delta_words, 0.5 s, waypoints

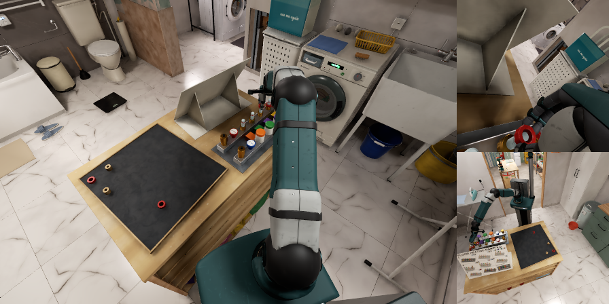R 167 660 821, 0 100 0, 8 0 100, 23, tips 16 27 124, 24 64 125, 6 65 125. Base. Head -18 52. Camera 778, 0 79 62, 100 0 0

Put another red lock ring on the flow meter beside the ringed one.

R down 13 tipaway 0 close 15t502517495i499491497m500492497 B500500500
